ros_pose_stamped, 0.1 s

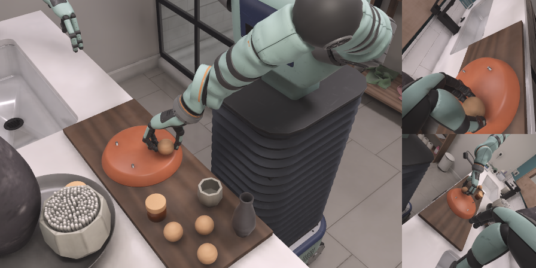R 481 -298 196, 0 0 -100, 7 100 0, 81, tips 13 -10 103, 18 89 104, 3 90 105. L 436 41 62, 0 0 -100, -75 66 0, 30, tips 13 -18 104, 19 -60 105, 3 -60 105. Base. Camera 771 604 696, -45 -58 -68, -79 61 0
right_pose: {position: {x: 0.4814, y: -0.2976, z: 0.1964}, orientation: {x: 0.034, y: 0.999, z: -0.001, w: 0.001}}
right_gripper: {position: 0.0806}
right_thumb: {thumb_x: 0.0126, thumb_y: -0.0103, thumb_z: 0.1033}
right_index: {index_x: 0.0178, index_y: 0.0890, index_z: 0.1043}
right_middle: {middle_x: 0.0034, middle_y: 0.0896, middle_z: 0.1053}
left_pose: {position: {x: 0.4361, y: 0.0412, z: 0.0620}, orientation: {x: -0.412, y: 0.911, z: 0.000, w: 0.003}}
left_gripper: {position: 0.0301}
left_thumb: {thumb_x: 0.0134, thumb_y: -0.0175, thumb_z: 0.1044}
left_index: {index_x: 0.0186, index_y: -0.0601, index_z: 0.1053}
left_middle: {middle_x: 0.0032, middle_y: -0.0603, middle_z: 0.1050}
base: {forward: 0.0000, left: 0.0000, turn_left: 0.000}

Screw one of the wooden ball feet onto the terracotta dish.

right_pose: {position: {x: 0.4811, y: -0.2982, z: 0.1965}, orientation: {x: 0.034, y: 0.999, z: -0.001, w: 0.001}}
left_pose: {position: {x: 0.4356, y: 0.0417, z: 0.0616}, orientation: {x: -0.196, y: 0.981, z: 0.000, w: 0.002}}
left_gripper: {position: 0.0151}
left_thumb: {thumb_x: 0.0145, thumb_y: -0.0403, thumb_z: 0.0984}
left_index: {index_x: 0.0166, index_y: -0.0441, index_z: 0.1013}
left_middle: {middle_x: 0.0042, middle_y: -0.0522, middle_z: 0.1029}
base: {forward: -0.0001, left: 0.0001, turn_left: 0.000}
